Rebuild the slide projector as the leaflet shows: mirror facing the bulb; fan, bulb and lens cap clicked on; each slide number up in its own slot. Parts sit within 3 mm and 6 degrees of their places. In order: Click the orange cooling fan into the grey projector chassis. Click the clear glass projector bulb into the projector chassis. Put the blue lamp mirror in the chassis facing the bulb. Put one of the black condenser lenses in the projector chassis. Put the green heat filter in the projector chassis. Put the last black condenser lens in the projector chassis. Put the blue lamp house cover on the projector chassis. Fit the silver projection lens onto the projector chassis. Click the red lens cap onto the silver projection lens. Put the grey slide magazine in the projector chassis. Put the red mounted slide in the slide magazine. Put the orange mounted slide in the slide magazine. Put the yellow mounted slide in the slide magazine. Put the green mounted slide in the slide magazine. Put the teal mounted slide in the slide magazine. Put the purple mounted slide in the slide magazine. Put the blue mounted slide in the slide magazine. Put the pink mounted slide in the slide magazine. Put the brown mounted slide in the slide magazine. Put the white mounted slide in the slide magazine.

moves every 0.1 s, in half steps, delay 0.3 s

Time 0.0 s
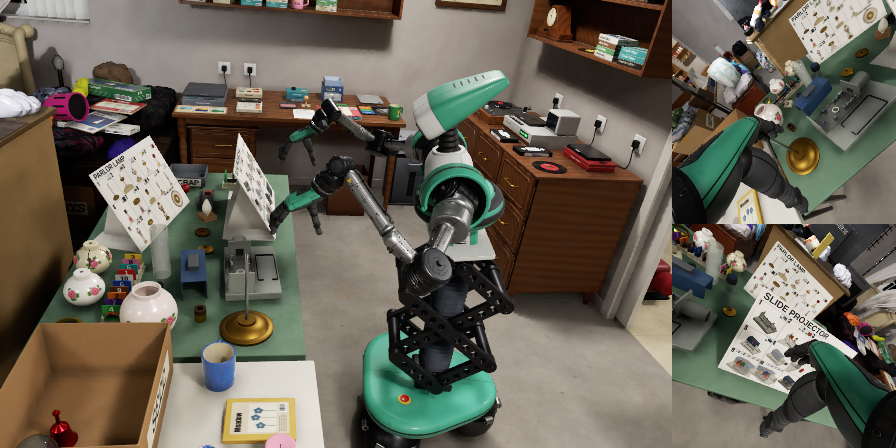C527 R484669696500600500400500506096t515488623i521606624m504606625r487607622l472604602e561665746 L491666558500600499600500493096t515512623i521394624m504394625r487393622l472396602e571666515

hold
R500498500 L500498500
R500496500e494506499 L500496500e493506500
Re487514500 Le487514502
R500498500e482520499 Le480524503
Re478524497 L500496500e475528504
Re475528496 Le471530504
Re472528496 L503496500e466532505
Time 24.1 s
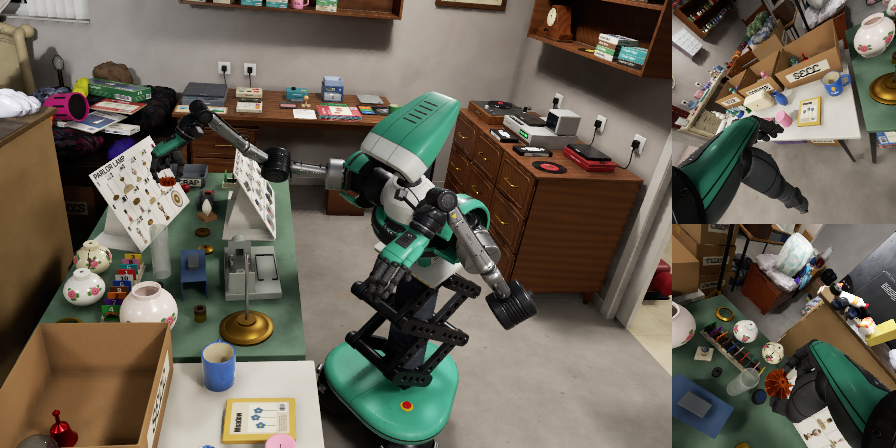C527 R392657609500600499405499470024t514520624i514574625m506545563r490543556l478542551e467661659 L546663494500600500579500561096t515512623i521394624m504394625r487393622l472396602e622677503

hold
hold
R517512492
R535528484500502500500
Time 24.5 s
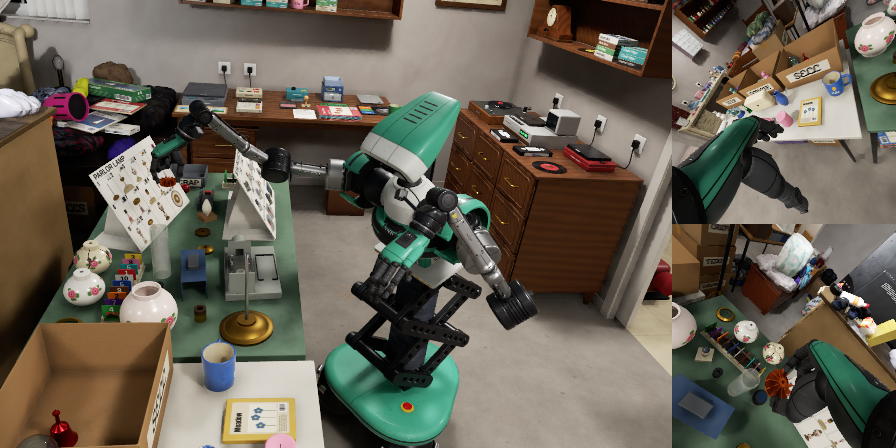C527 R392657609500600499405499470024t514520624i514574625m506545563r490543556l478542551e467661659 L546662494500600500579500561096t515512623i521394624m504394625r487393622l472396602e622677502

R555548474500504500500
R572560466500504500500
R581568461502504499500
R583568460502504499500
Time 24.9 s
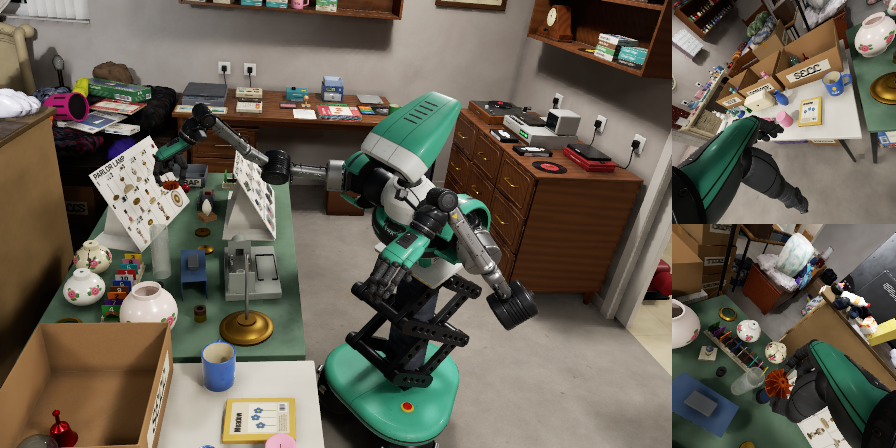C527 R397661606499600499404499471024t514520624i514574625m506545563r490543556l478542551e467668662 L546662494500600500579500561096t515512623i521394624m504394625r487393622l472396602e622677503

R584568459500504497500
R584568459500504497500
R583568460500504497500e508538504
R583568460500506497500e510536500
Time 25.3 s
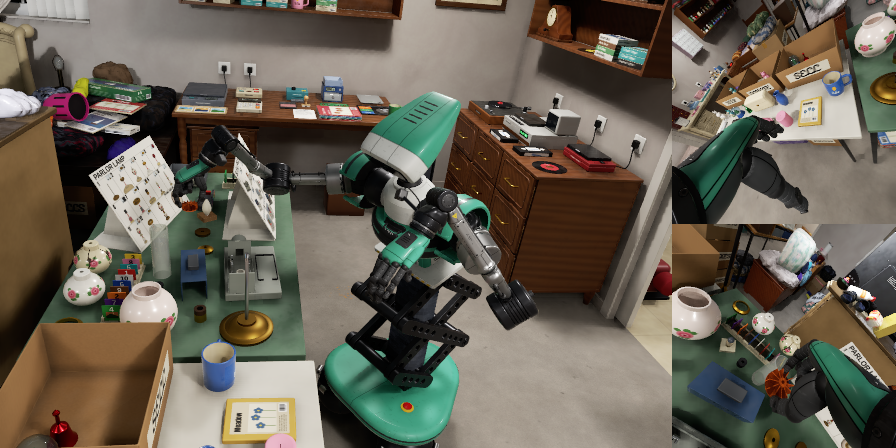C527 R414675598498600499404498474024t514520624i514574625m506545563r490543556l478542551e469680666 L546662494500600500579500561096t515512623i521394624m504394625r487393622l472396602e622677503

R583570460e510538493
R582568459502504499500e511538484
R577564462502504499500e511536482
R569554465500504500500
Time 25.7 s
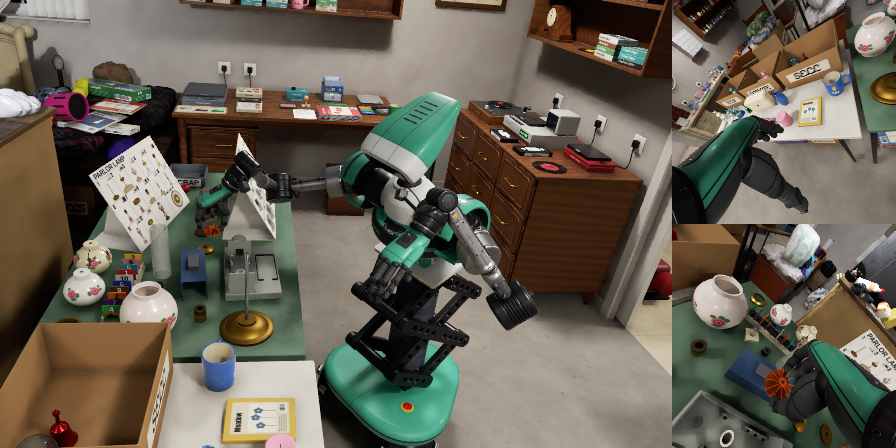C527 R431690590499600499403499477024t514520624i514574625m506545563r490543556l478542551e471689667 L546662494500600500579500561096t515512623i521394624m504394625r487393622l472396602e622676503

R552542476
R532528483
R516512491
R506504498
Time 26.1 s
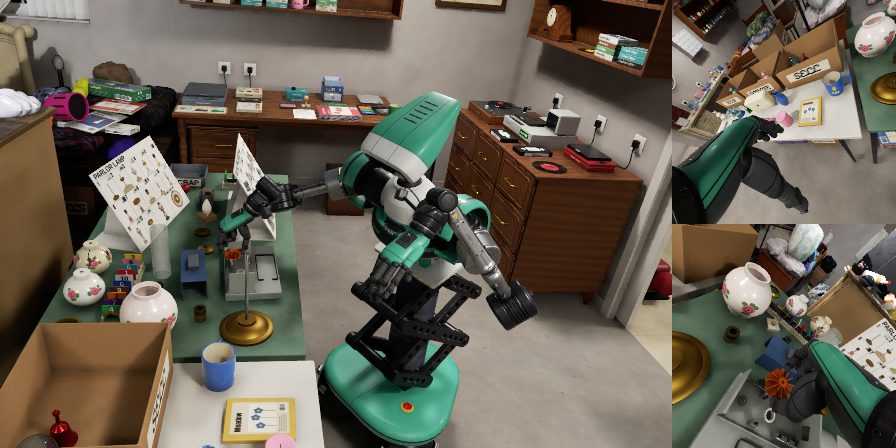C527 R447703582499600500402499480024t514520624i514574625m506545563r490543556l478542551e473696663 L546662494500600500579500561096t515512623i521394624m504394625r487393622l472396602e622676503

hold
hold
hold
hold
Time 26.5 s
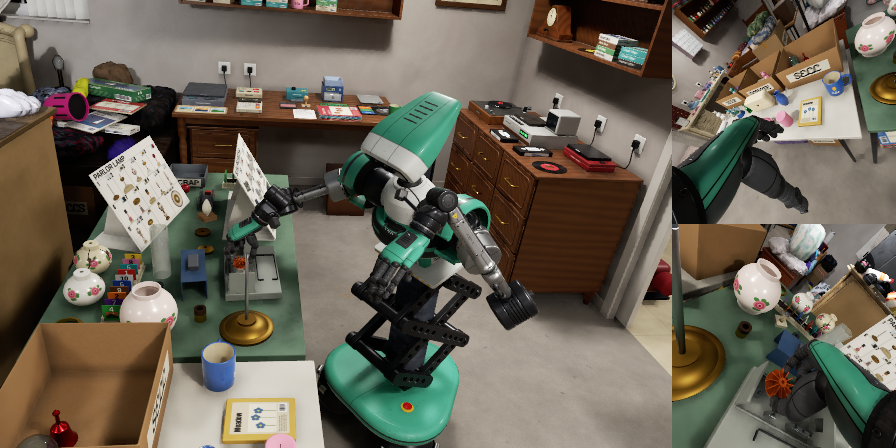C527 R450706581499600500402500480024t514520624i514574625m506545563r490543556l478542551e473697662 L546662494500600500579500561096t515512623i521394624m504394625r487393622l472396602e622676503

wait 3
R502516503497502500500
R504536505494502499500
R502550503t501529492i505470491
R501554502
R503548500
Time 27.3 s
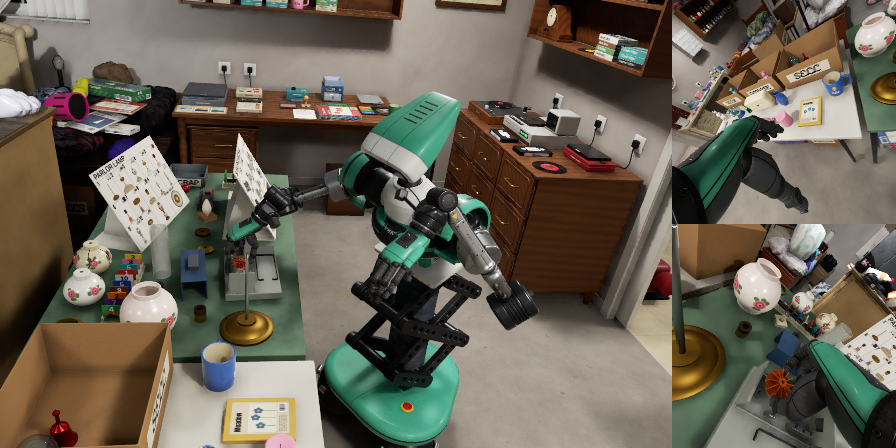C527 R450708581500600499402500481024t514520624i514574625m506545563r490543556l478542551e474699664 L546662494500600500579500561096t515512623i521394624m504394625r487393622l472396602e622676503

R501536502
R500520500
Rt506529492
hold
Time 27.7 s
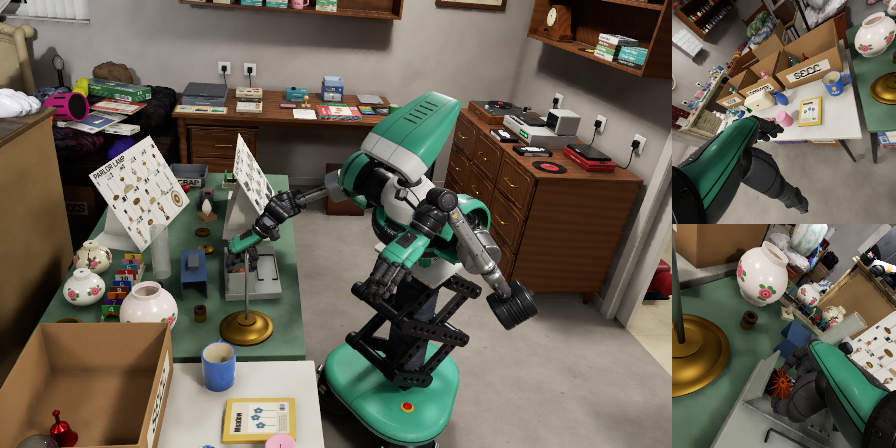C527 R450719581500600498402500481024t512520624i516573625m506545563r490543556l478542551e476702668 L546662494500600500579500561096t515512623i521394624m504394625r487393622l472396602e622676503

hold
hold
hold
hold
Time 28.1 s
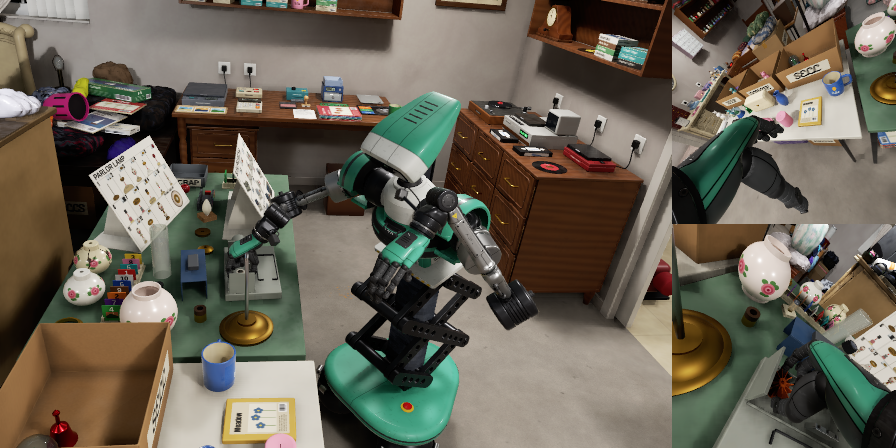C527 R450720581500600498402500481024t513520624i517573625m506545563r490543556l478542551e477703668 L546662494500600500579500561096t515512623i521394624m504394625r487393622l472396602e622676503

R501506502
R500512503498500501500t505530492i502471491
R498516501
R500516500
R502514499
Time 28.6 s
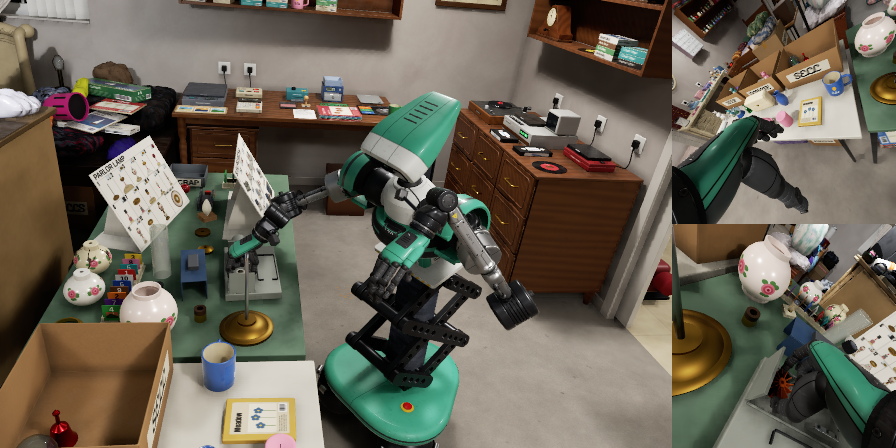C527 R450721581500600498402500481024t513520624i517573625m506545563r490543556l478542551e477703668 L546662494500600500579500561096t515512623i521394624m504394625r487393622l472396602e622676503

R500512500
R500512500
R500512500e499498508
hold
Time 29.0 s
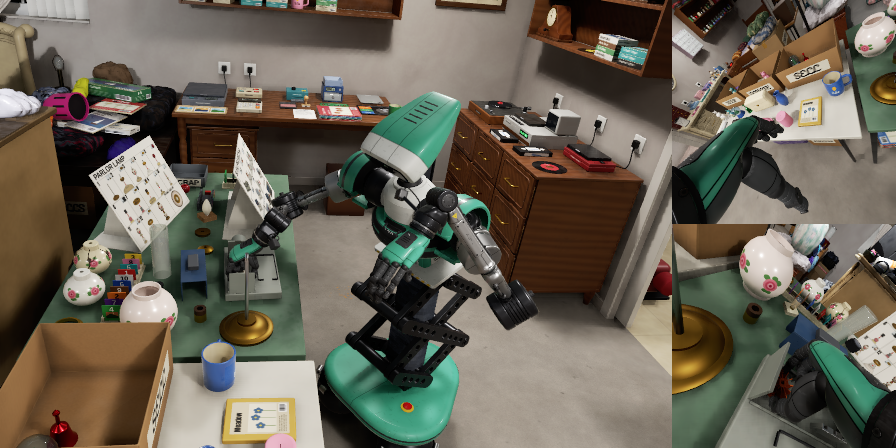C527 R450724581500600497402499481025t515519624i514573625m506545563r490543556l478542551e478704669 L546662494500600500579500561096t515512623i521394624m504394625r487393622l472396602e622676503

hold
hold
hold
hold
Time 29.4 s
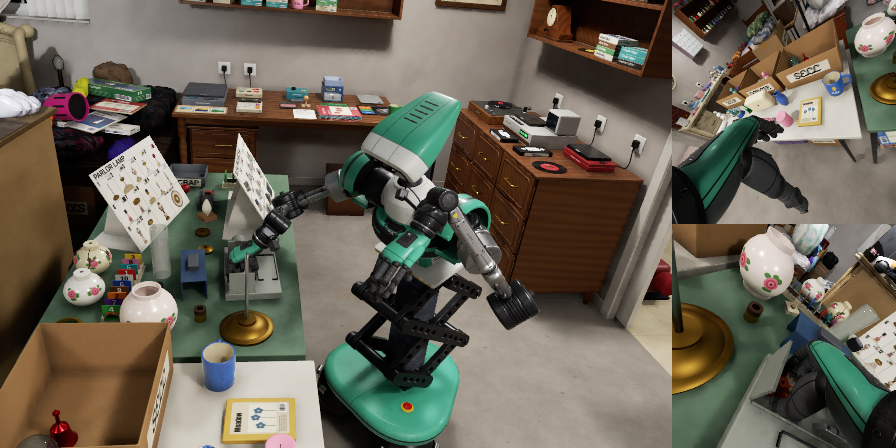C527 R450725581499600497402499481024t515520624i514573625m506545563r490543556l478542551e477704670 L546662494500600500579501561096t515512623i521394624m504394625r487393622l472396602e622676503

hold
R500504500
R500500500
R500496500
R501494502
R500494500t502530491i505471491
R500494500
hold
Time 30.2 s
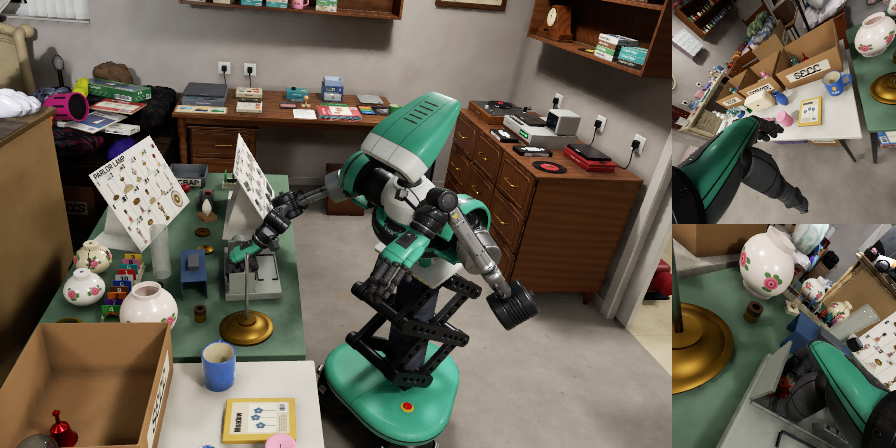C527 R450725581500600497402499481024t515520624i514573625m506545563r490543556l478542551e477704669 L546663494500600500579500561096t515512623i521394624m504394625r487393622l472396602e622677503

hold
R500496500
R500500500t501523494i504478494
Rt500508499i501492499
Rt500499500i500501500
R502500499t500499500i499501500
Rt500499500i500502500
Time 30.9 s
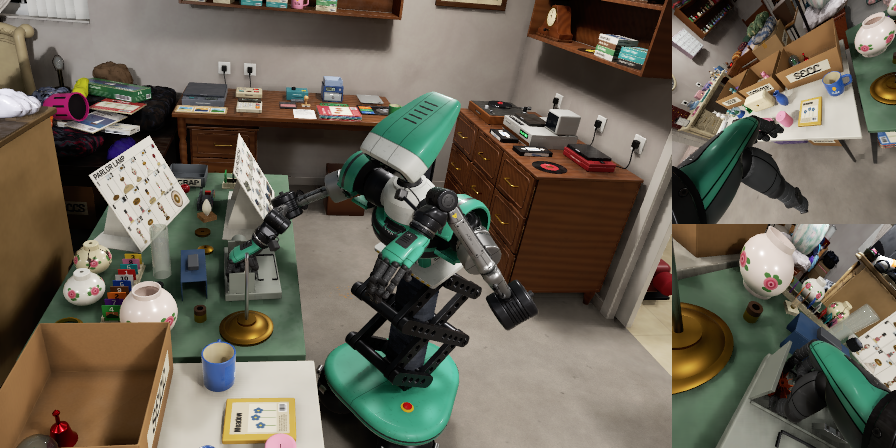C527 R450725581500600497402499481025t515519624i515574625m506545563r490543556l478542551e477704670 L546662494500600500579500561096t515512623i521394624m504394625r487393622l472396602e622676503

Rt500498500i500502500
R501500502t500495500i500505500m500500502r500499501l500499501
Rt500496500i500504500m500499505r500499502l500500503
Rt500498500i500502500m500500506r500498506l500499504
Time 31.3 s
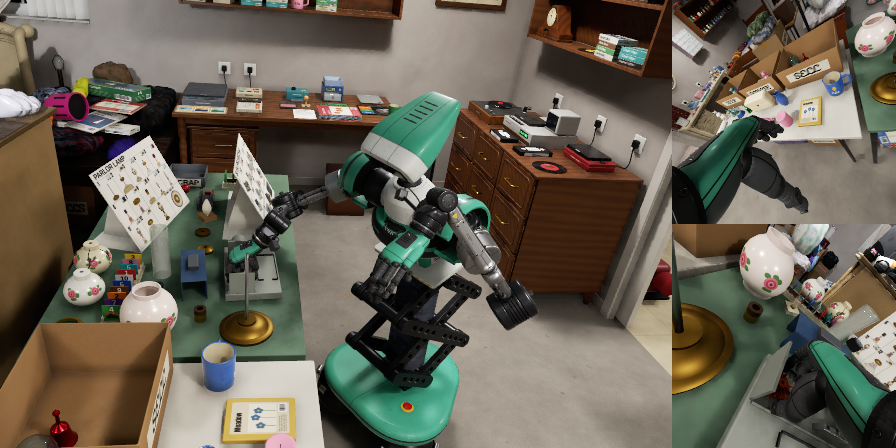C527 R450725581499600497402499481029t515517625i514576625m506545563r490543556l478542551e477704669 L546662494500600500579500561096t515512623i521394624m504394625r487393622l472396602e622677503

Rm500500506r500499504l501497504
Rm500500506r500497504l501498505
Rr500498503
Rt499500500m500499503r500499503
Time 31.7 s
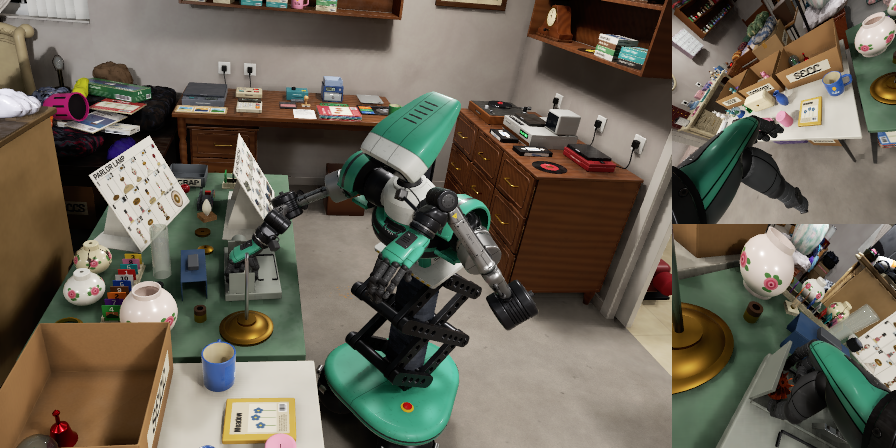C527 R450725581500600497402499481033t515514624i514580625m506544569r490541561l478540555e477704670 L546662494500600500579500561096t515512623i521394624m504394625r487393622l472396602e622677503

Rl500500502
R501496502r500500502
R501478502r500501502
R500454500t501500500
R500434500
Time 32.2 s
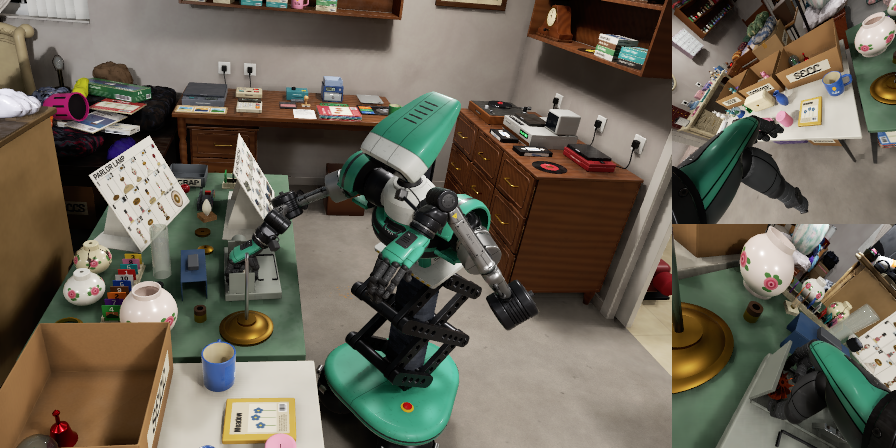C527 R450725581500600497402499481032t515515624i514580625m506543574r490539564l478539559e477704670 L546662494500600500579500561096t515512623i521394624m504394625r487393622l472396602e622677503

R496426498500498500500
R480442493500494503500
R456466488498492507500t500503500i501497500
R427490483497488510500t500505500i501495500
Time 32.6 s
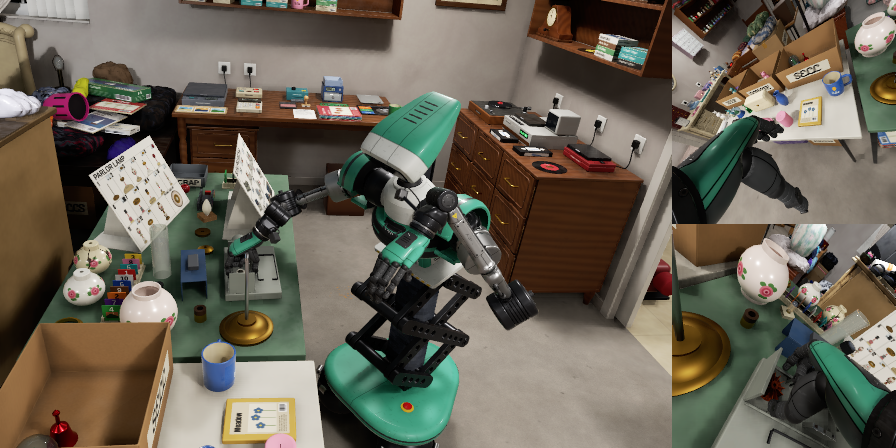C527 R450715581499600497402499481032t515515624i514580625m506543574r490540566l478539560e475700666 L546662494500600500579500561096t515512623i521394624m504394625r487393622l472396602e622677503

R404500475496484511500i501495500e493484500
R394504469497482512500t500504500i500495500e491482492
R392504466497484512500t499500500i500499500
R394504465496486511500t500508499i500492499m500500499r500500499l501500499
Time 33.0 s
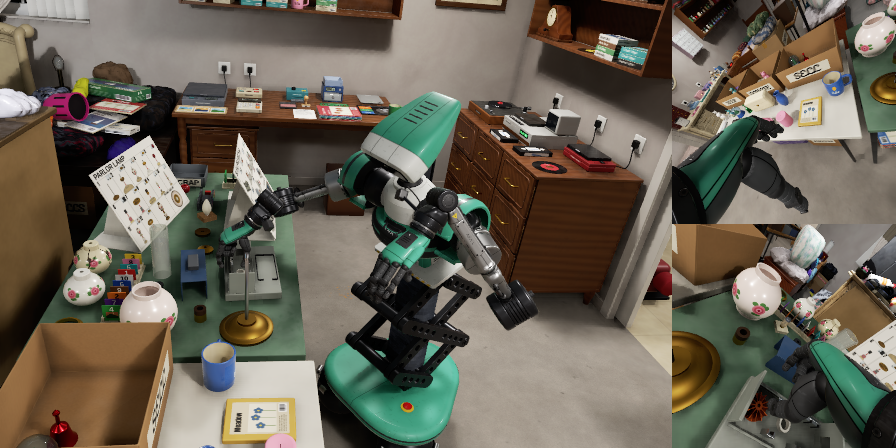C527 R438709578495600496404494474027t515518624i515576625m506543574r490540566l478539560e473697665 L546662494500600500579500561096t515512623i521394624m504394625r487393622l472396602e622677503

R394504462496486511500t500501500i500498500m500501500r499500500l501500500
R394506462495486514500t500506499i500494499l500500499
R395510464495486514500t500499500i500502500m500500501r500500501l500500501
R402514466495486514500l501500500
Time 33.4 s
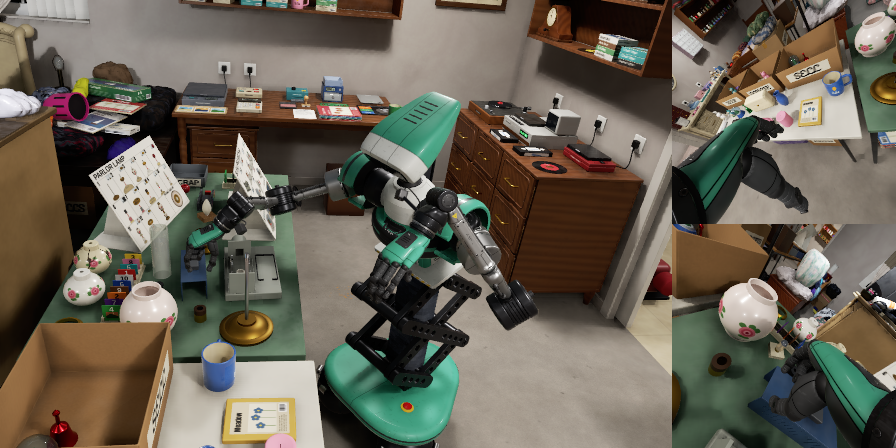C527 R415709571489599493408487463019t515523624i515570625m506543574r490540565l479539560e472693658 L546662494500600500579500561096t515512623i521394624m504394625r487393622l472396602e622677502

R414514469495486514500l501500500
R435510477496488511500
R456506485497492510500
R480502493
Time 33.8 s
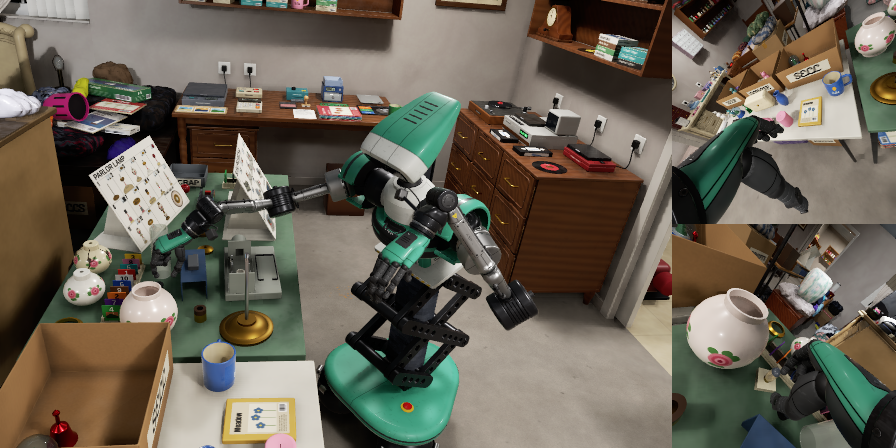C527 R394711563482598489414479454019t515523624i516571625m506543575r490540566l479539560e472689646 L546662494500600500579500561096t515512623i521394624m504394625r487393622l472396602e622677503

hold
R500500500
hold
R500500500500498500500
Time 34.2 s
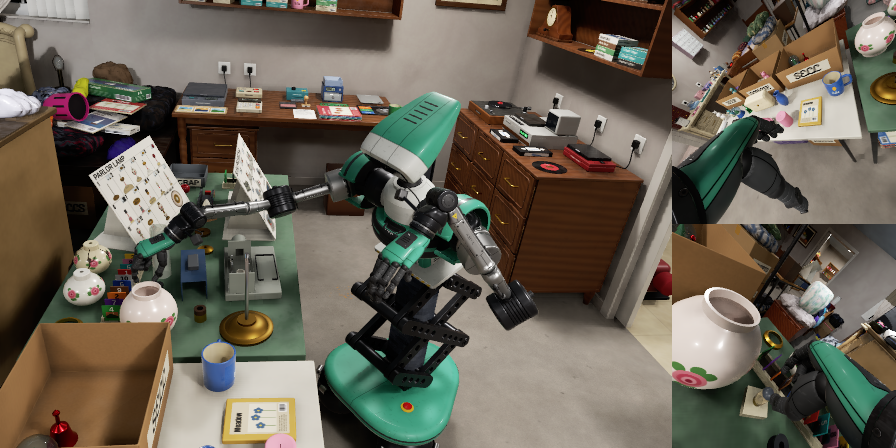C527 R386712560478597487417474450020t515523624i516572625m506543575r490540566l479539560e473686641 L546662494500600500579500561096t515512623i521394624m504394625r487393622l472396602e622677503

hold
hold
hold
R502514503498502501500
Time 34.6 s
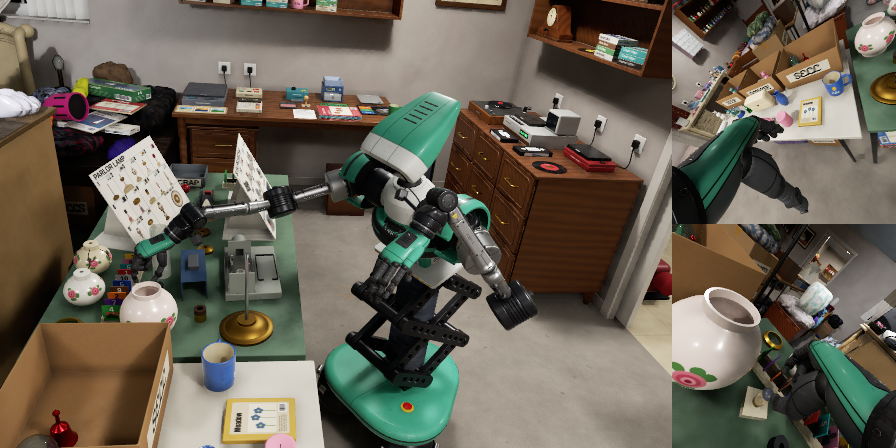C527 R386712560478597487418474449020t515523624i516572625m506543575r490540566l479539560e473686641 L546662494500600500579500561096t515512623i521394624m504394625r487393622l472396602e622677503

R504530505497502502500
R501542504
R501544502
R502536499
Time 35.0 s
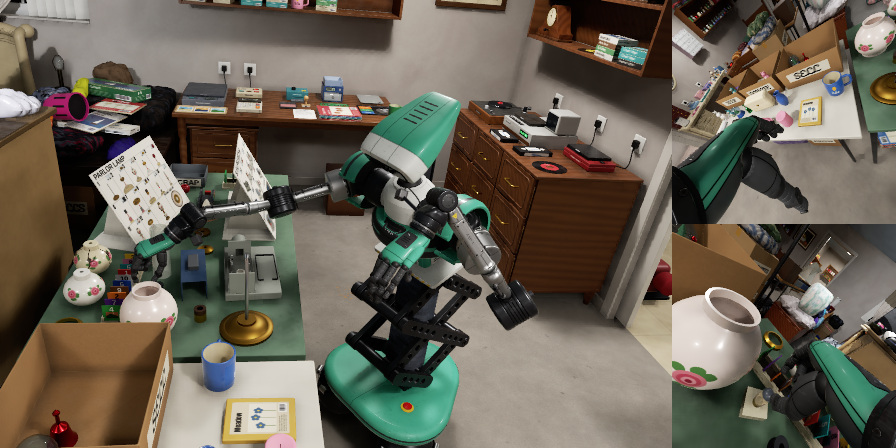C527 R386714560477596486418473450020t515523624i516572625m506543575r490540566l479539560e473689643 L546662494500600500579500561096t515512623i521394624m504394625r487393622l472396602e622677503

R500526500
R500512500
R501504502
hold
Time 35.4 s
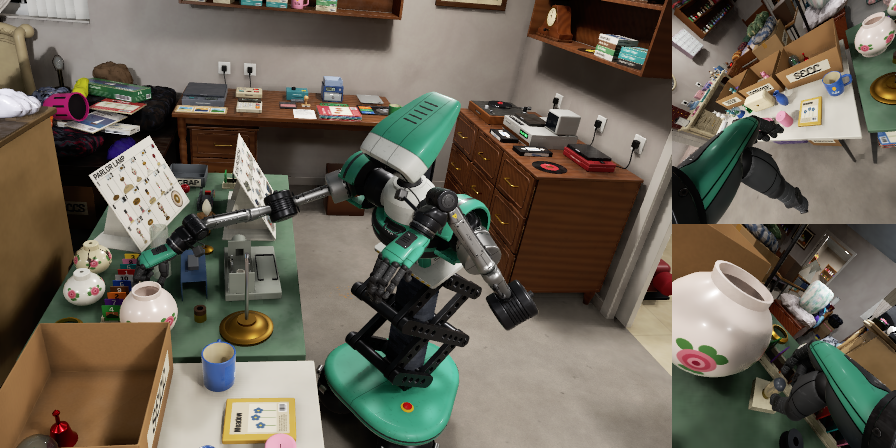C527 R386723560477596485418472450020t515523624i516572625m506543575r490540566l479539560e474692643 L546662494500600500579500561096t515512623i521394624m504394625r487393622l472396602e622677503

Rt500502500i500499500
Rt500504500i500497500
Rt500504500
Rt500504500i500497500
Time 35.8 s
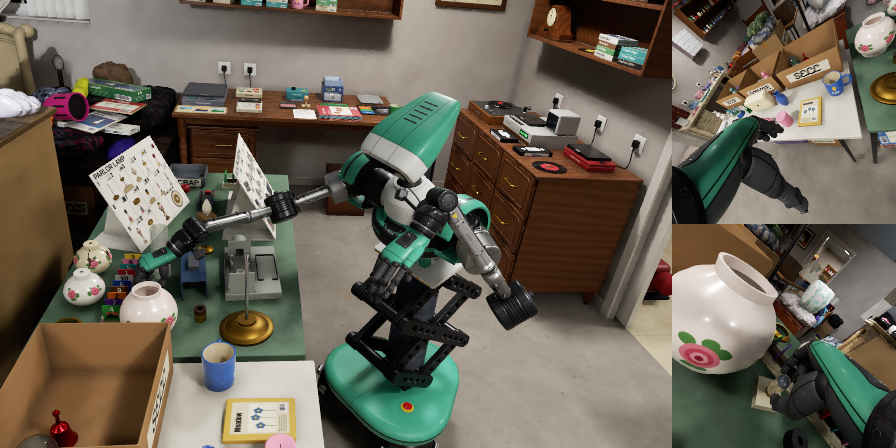C527 R386724560477596485418472450020t515523624i516571625m506543575r490540566l479539560e474692643 L546662494500600500579500561096t515512623i521394624m504394625r487393622l472396602e622677503

Rt500503500i500497500
Rt500503500i500497500
Rt499503500i499497500
Rt499503500i499497500
Rt500503500i500496500
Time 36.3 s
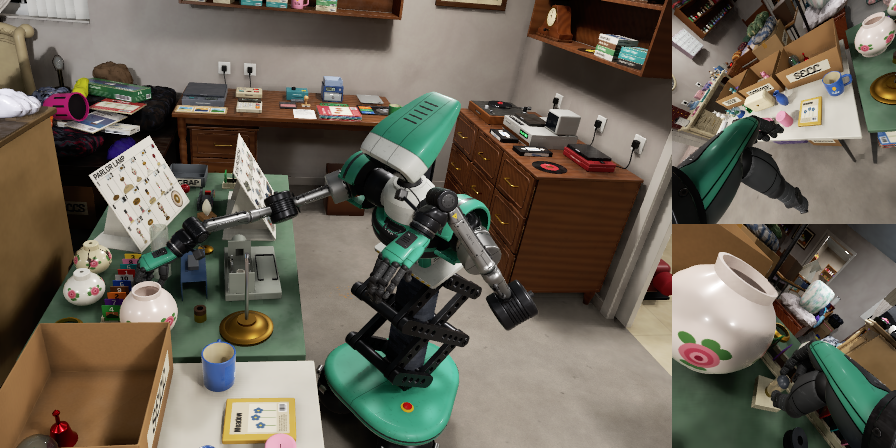C527 R386724560477596485418472451012t515528624i516567625m506543575r490540566l479539560e474692643 L546662494500600500579500561096t515512623i521394624m504394625r487393622l472396602e622677503

Rt501504499i501496499
Rt502514496i503486496m500500497r500500497l500500498
Rt503524491i504477491l500500497
Rt503526490i504475490m500500497r500500497
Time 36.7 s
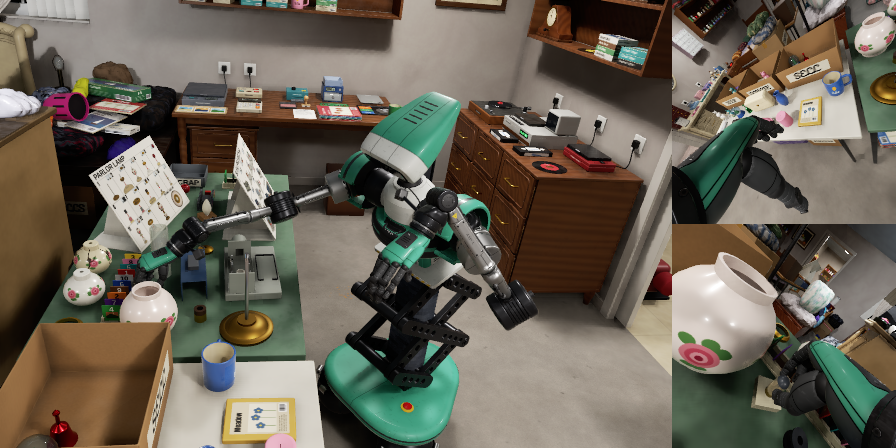C527 R386724560477596485418472451009t515530624i515565625m506543574r490540566l479539560e474692643 L546662494500600500579500561096t515512623i521394624m504394625r487393622l472396602e622677503

Rt503527490i503475490m500500497r500500497l501500497
Rm500500497r500500497
Rm500500497r500500497l501501498
Rt505527489m500500497r500500497l500500498
